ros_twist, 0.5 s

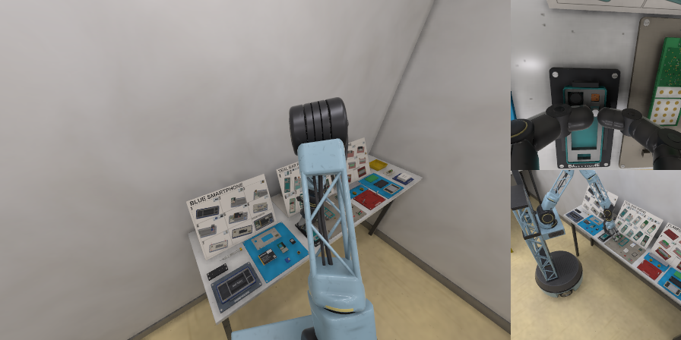R 586 -203 842, 3 -7 -100, 36 -93 7, 3, tips 0 -15 157, 30 120 160, 0 12 160, -30 119 162. Base. Camera 27 189 1634, 82 -13 -56, -16 -99 0

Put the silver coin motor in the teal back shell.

twist: {linear: {x: 0.000, y: 0.000, z: -0.007}, angular: {x: 0.00, y: 0.00, z: 0.00}}
gripper: {position: 0.002}
thumb: {thumb_x: 0.000, thumb_y: 0.000, thumb_z: 0.000}
index: {index_x: 0.000, index_y: 0.000, index_z: 0.000}
middle: {middle_x: 0.000, middle_y: 0.000, middle_z: 0.000}
ring: {ring_x: 0.000, ring_y: 0.000, ring_z: 0.000}
cmd_vel: {linear: {x: 0.000, y: 0.000}, angular: {z: 0.000}}
